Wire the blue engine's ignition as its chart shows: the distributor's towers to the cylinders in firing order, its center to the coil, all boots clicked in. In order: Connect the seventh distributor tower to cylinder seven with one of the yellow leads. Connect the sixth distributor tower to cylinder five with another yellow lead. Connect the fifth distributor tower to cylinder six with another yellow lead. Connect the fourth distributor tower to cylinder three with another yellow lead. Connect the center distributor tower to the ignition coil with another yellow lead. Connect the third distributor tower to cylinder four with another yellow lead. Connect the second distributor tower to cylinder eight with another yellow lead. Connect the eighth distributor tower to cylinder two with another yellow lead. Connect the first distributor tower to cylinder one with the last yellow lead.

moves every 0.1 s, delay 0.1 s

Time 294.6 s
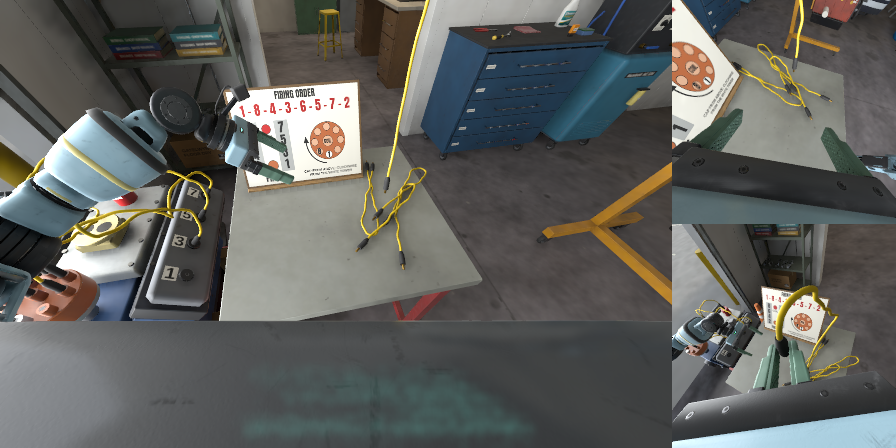C551 R541493353445562556571500570015e617499275 L476583359574564519525500403110e388565290 E500552

hold
hold
hold
hold
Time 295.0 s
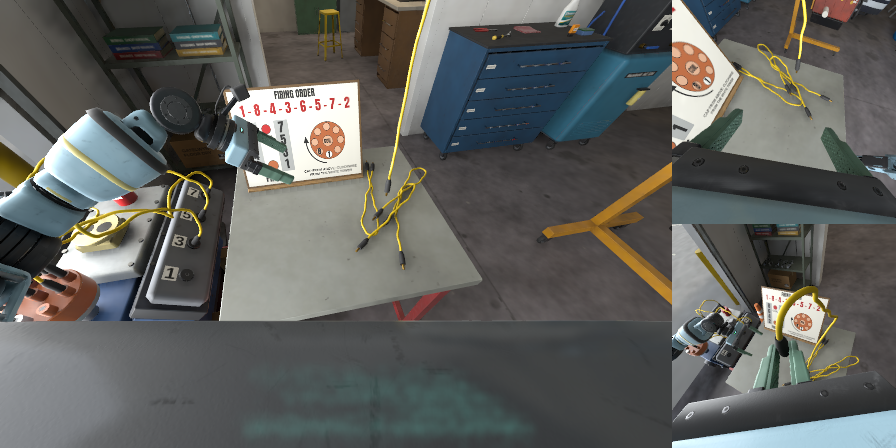C551 R541493353445562556571500570015e617499275 L476583359574564519525500403110e388565290 E500552

hold
hold
hold
hold
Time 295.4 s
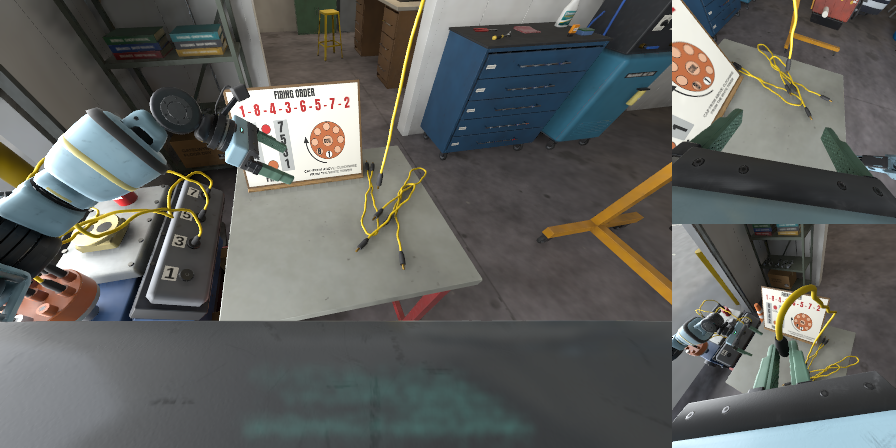C551 R541493353445562556571500570015e617499275 L476583359574564519525500403110e388565290 E500552

hold
hold
hold
hold
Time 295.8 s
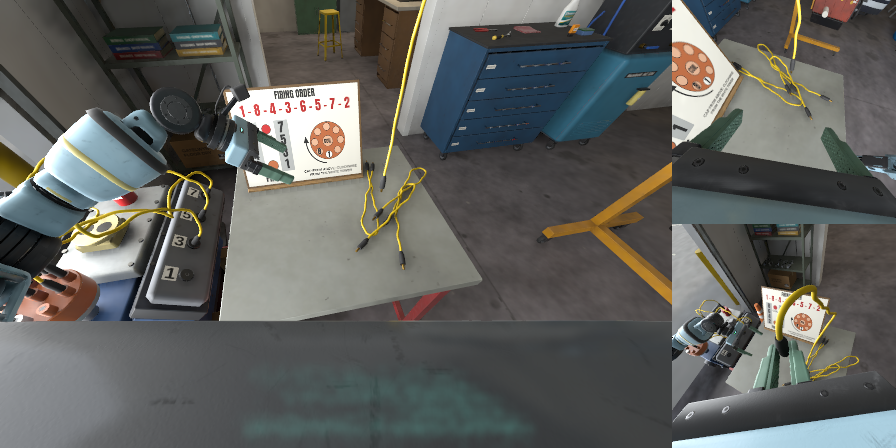C551 R541493353445562556571500570015e617499275 L476583359574564519525500403110e388565290 E500552

hold
hold
hold
hold
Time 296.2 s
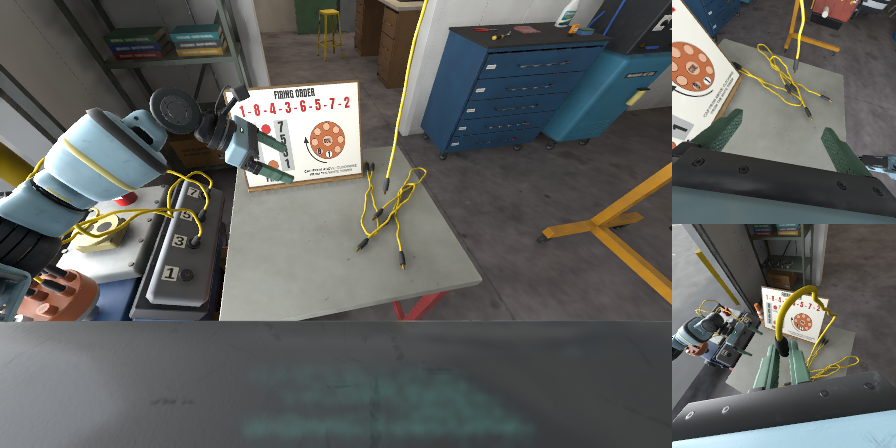C551 R541493353445562556571500570015e617499275 L476583359574564519525500403110e388565290 E500552

hold
hold
hold
hold
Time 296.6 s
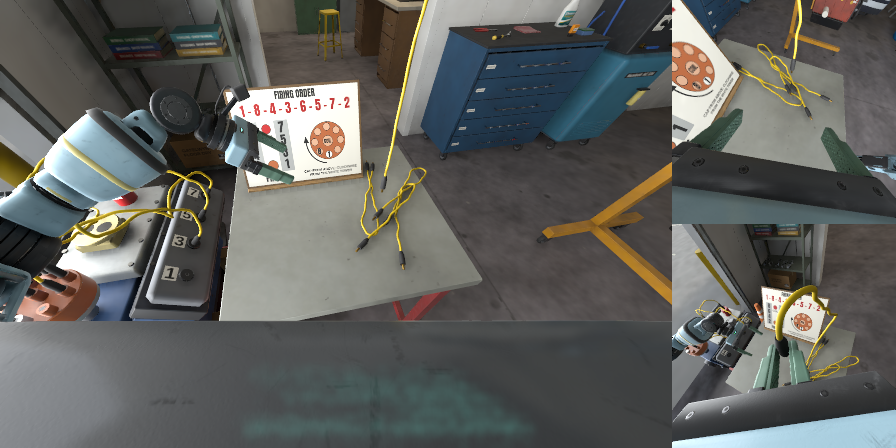C551 R541493353445562556571500570015e617499275 L476583359574564519525500403110e388565290 E500552

hold
hold
hold
hold
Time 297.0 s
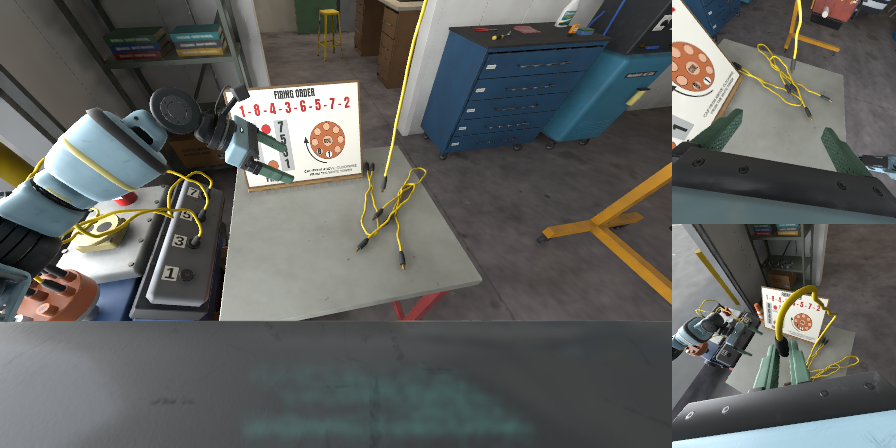C551 R541493353445562556571500570015e617499275 L476583359574564519525500403110e388565290 E500552

hold
hold
L508503501500499500500
L518508502500497500500
L532515504500495500500
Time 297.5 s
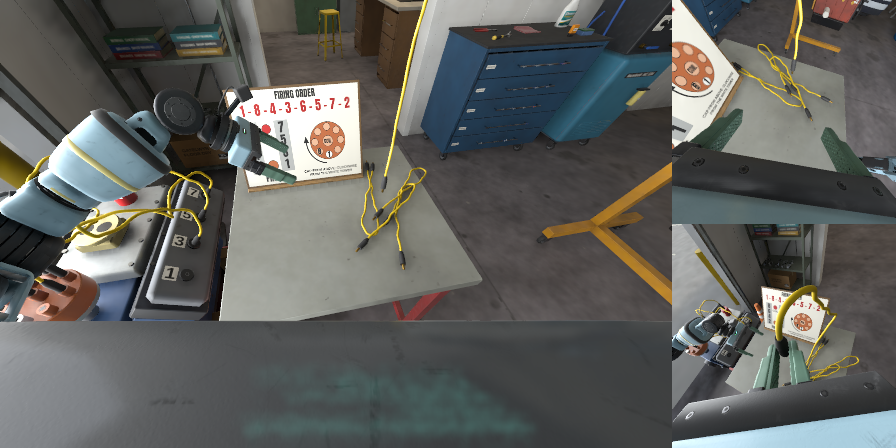C551 R541493353445562556571500570015e617499275 L478584359574564520526500404110e389565290 E500552

L543521506500493500500e522507515
L551524507500492500500e528508517
L553525508500492500500e534510517
L553524508501492500500e538511516
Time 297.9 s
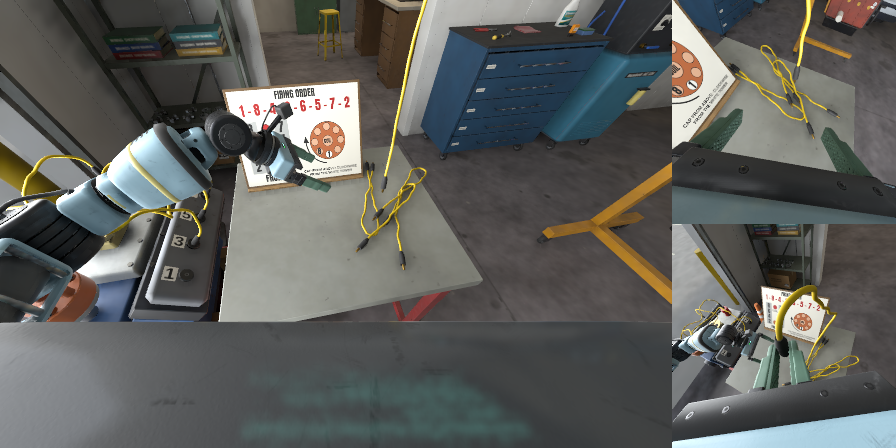C551 R541493353445562556571500570015e617499275 L497593361571565527536500407110e398568296 E500552

L552525507501491500500e540512514
L551525508500492500500e543512512
L548523510500493500500e544511510
L541521512500495500500e542508507
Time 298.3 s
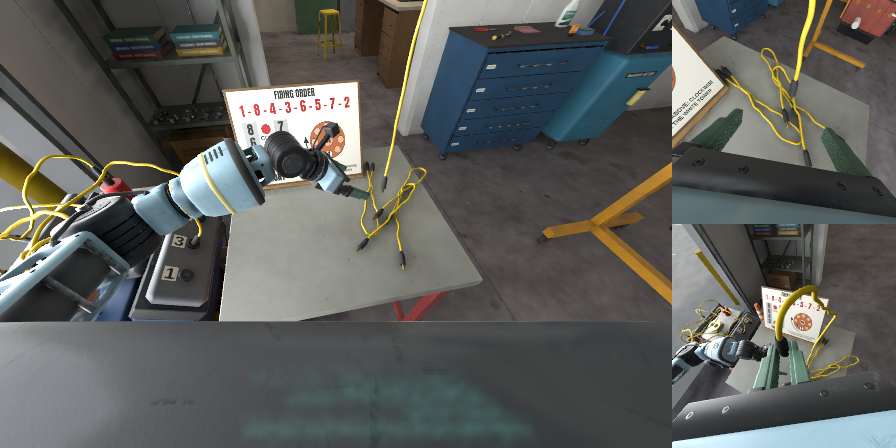C551 R541493353445562556571500570015e617499275 L519604365568564535546500411110e416573302 E500552

L534519514500497500460e539506505
L528515515500499500460e535503504
L524514514500500500460e531502503
L518509512500499500473e525500501
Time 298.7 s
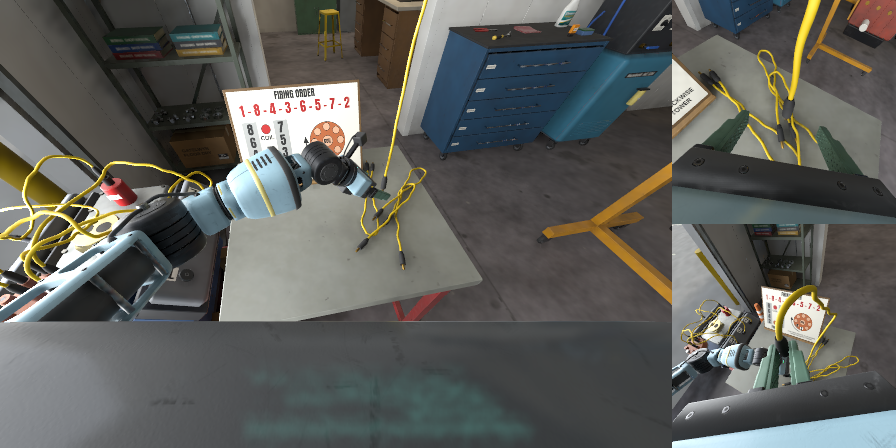C551 R541493353445562556571500570015e617499275 L534611370567565537549500413086e433575305 E500552

L513505509e519499500
L508503505e512499500
L505503502
L502500502
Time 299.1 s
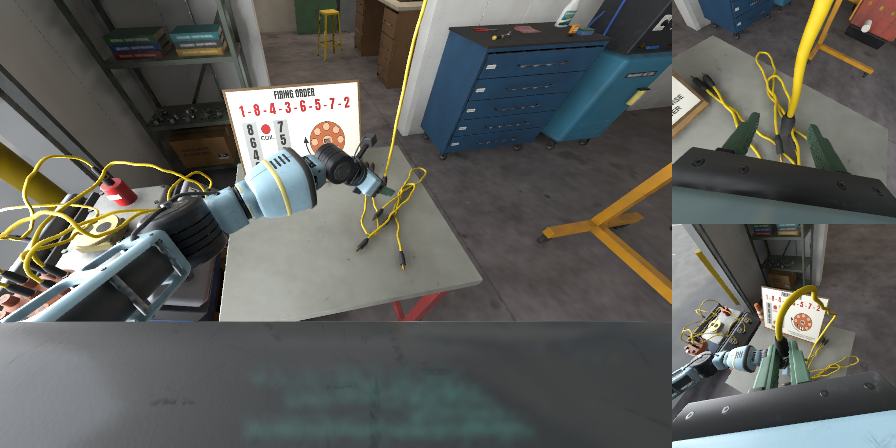C551 R541493353445562556571500570015e617499275 L539614373566565538550500413066e442575305 E500552

hold
hold
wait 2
L501496499494501500470
L502492498488501501460
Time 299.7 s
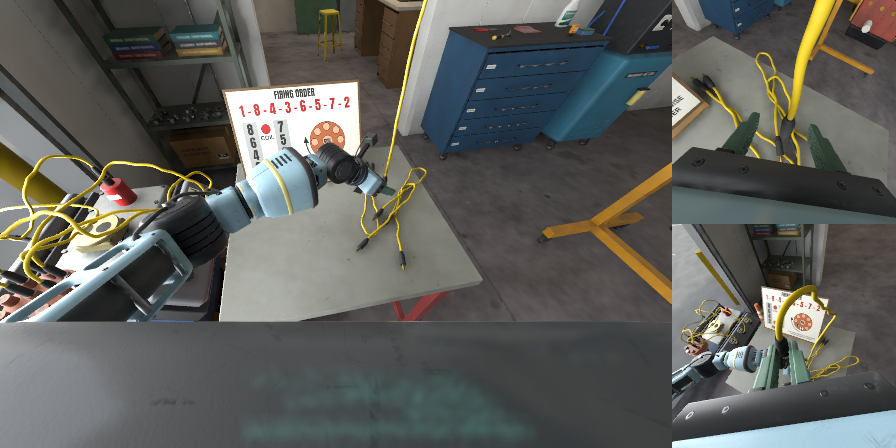C551 R541493353445562556571500570015e617499275 L540613374566565538550500413066e442575305 E500552

L502493498491500501460
L501498498496500500460
L500501500499500500463
hold
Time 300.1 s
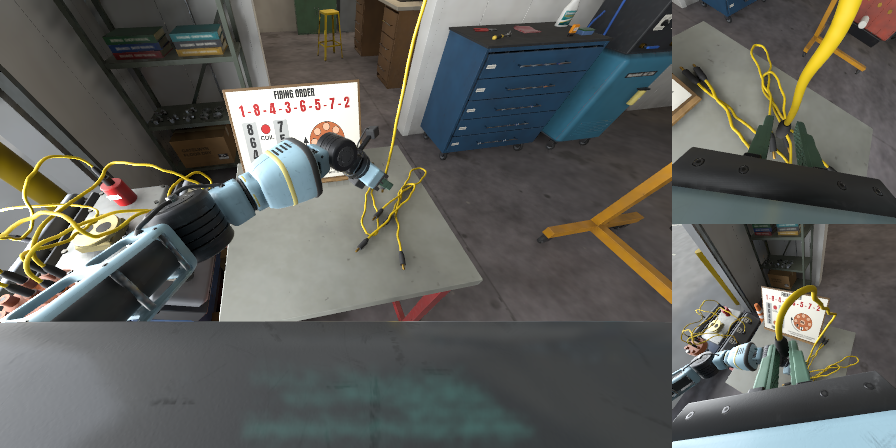C551 R541493353445562556571500570015e617499275 L540611373566569530549490414022e445572306 E500552

L500500500
hold
hold
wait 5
R498502500 L492496500499497499500
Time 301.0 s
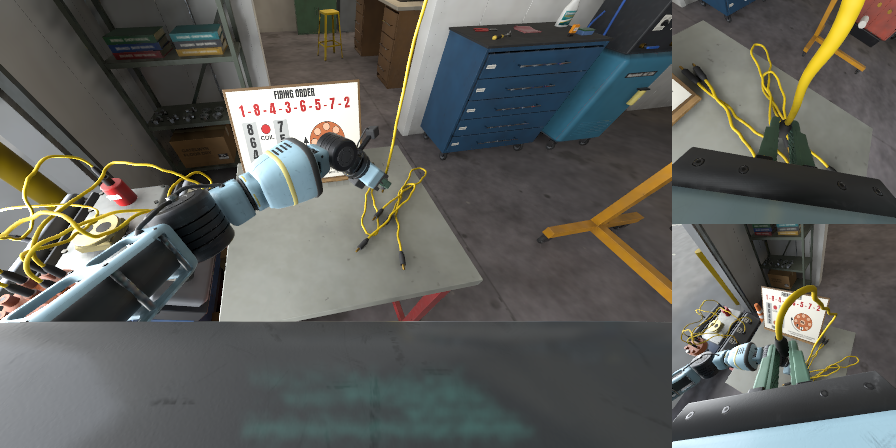C551 R541493353445562556571500570015e617499275 L540611373566569530549490414014e446572306 E500552

R495505500 L482490500498493499500
R491510501500501500500 L468483500496489498500
R487514502500502500500 L457477500494485497500
R483519502500503500500 L449474500493481496500e451492497
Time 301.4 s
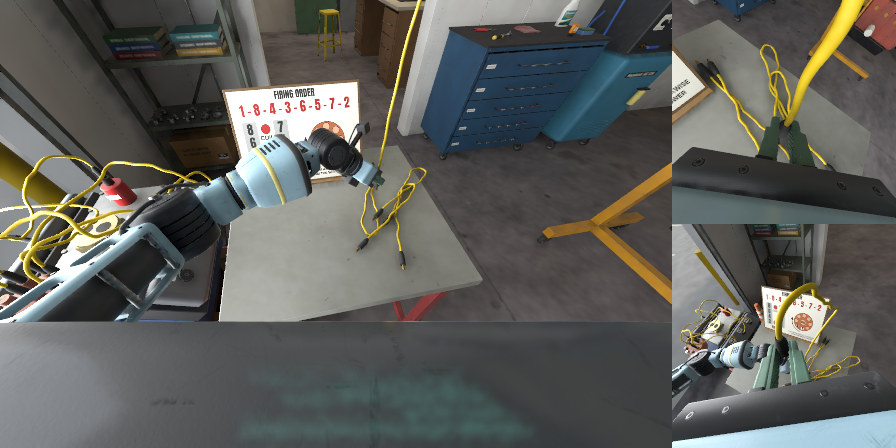C551 R539495353445562556572500570015e617500275 L533607373564569534557487419014e437572306 E500552

R480522502501503500500 L447472499494480495500e451491494
R479525502501504499500 L446471499494480494500e454492491
R478525502500504499500 L446471500494480494500
R477526502500503500500e490496506 L446472500494480494500
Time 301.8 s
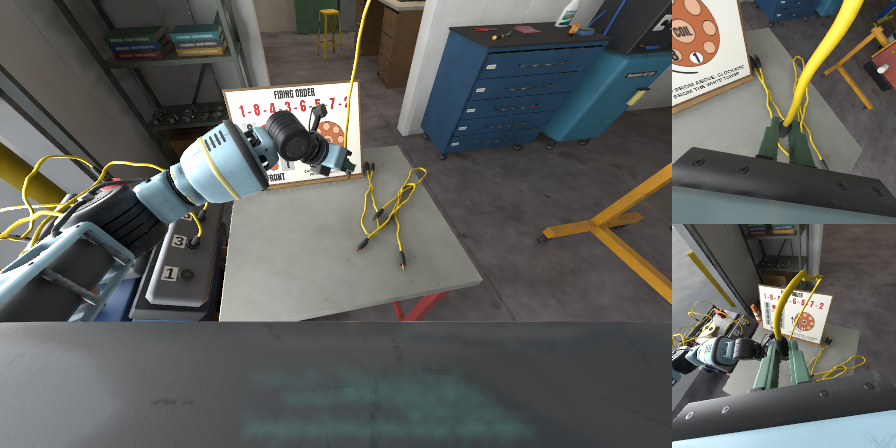C551 R531505354449562559575499566015e615500277 L510596373557568545577475441014e417569304 E500552

R477527503500503500500 L445471500495480493500
R477525502501504500500 L446470500496480493500
R478528502500504500500 L446475499496480493500
R478525502500503500500 L446472500497480493500
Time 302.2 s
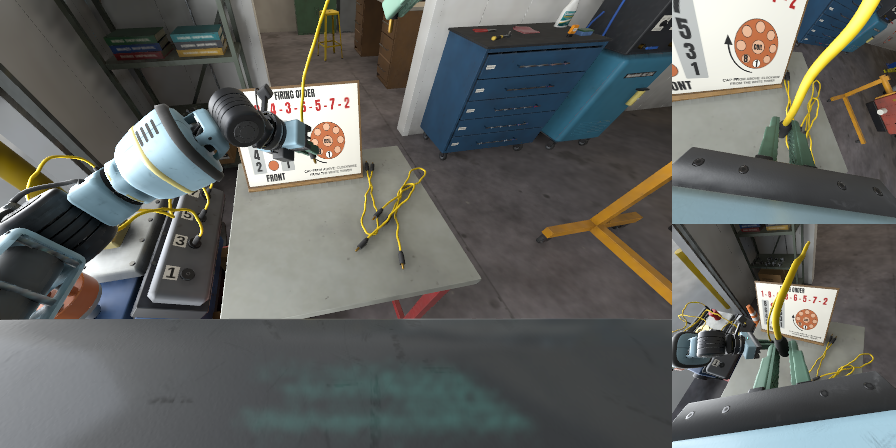C551 R521517356452563562578499562015e611499281 L487584374548567556588464468014e400566298 E500552

R478525502500504500500e483495508 L446471500498481493500e484495492
R477526502500504500500e481494508 L446471499498480492500e470489483
R477525502500504500500 L445473498499480491500e469484480
R477524502501503499500 L444470499500480492500e473485479
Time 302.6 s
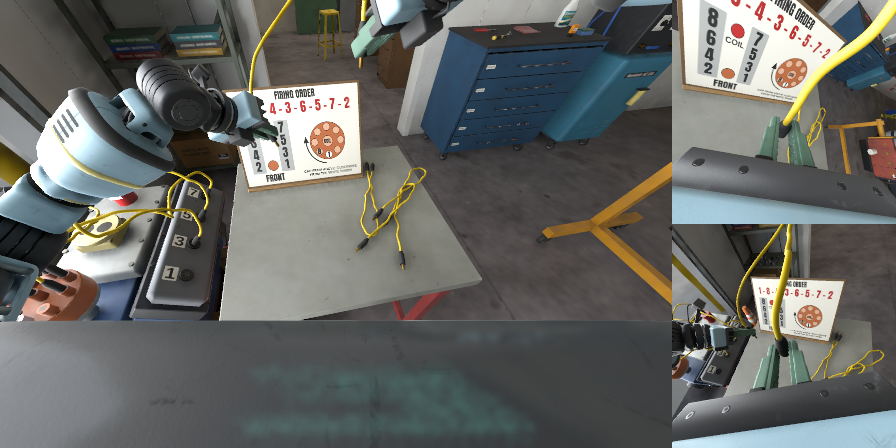C551 R511528356456563564582499558015e604497285 L463572373537565566588453497014e388562290 E500552

R477524501501503499500 L445470499500480492500
R479527502500504500500 L445472499500480492500
R480524502500504500500 L445472500501480492500
R483520502500503500500 L447472499502481493500
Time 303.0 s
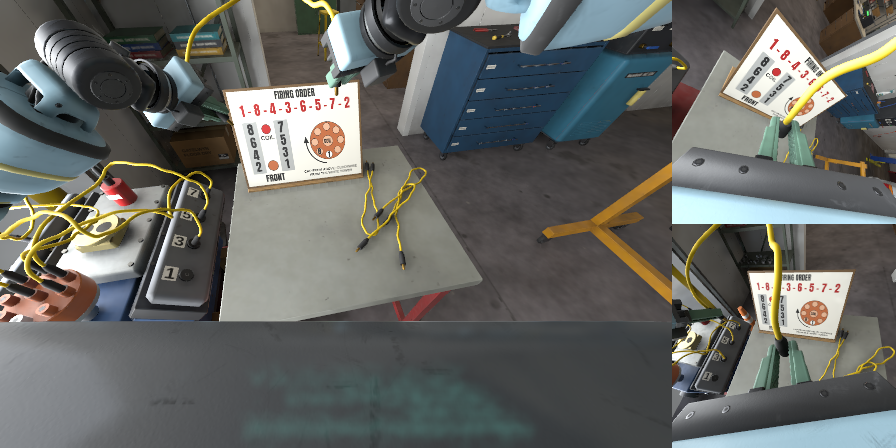C551 R502539357459563566585499553015e594497290 L439559373523562575579443522014e377557281 E500552

R486516501500502500500 L451474499502482493500
R490511501 L463480499502486495500
R494507501500501500500 L476488499502491497500e493493492
L489494500
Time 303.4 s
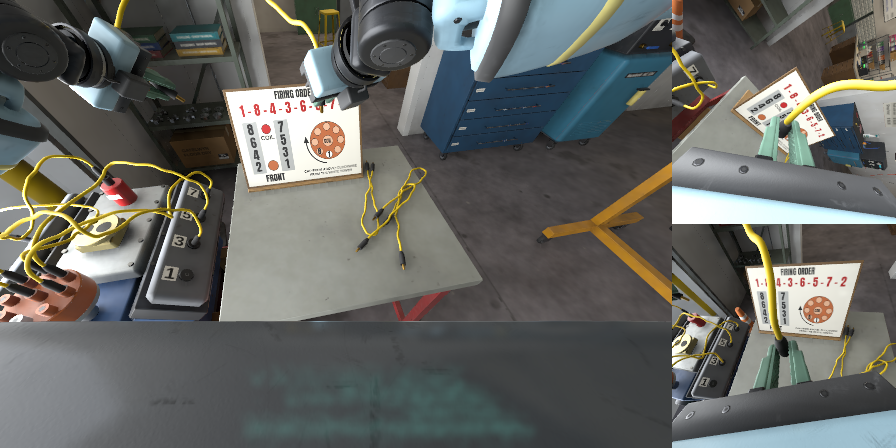C551 R496546358462563568586498550015e588499293 L419548373509558581565435539014e372554276 E500552

L497498500
R500499499 L500499500500500500500
hold
hold
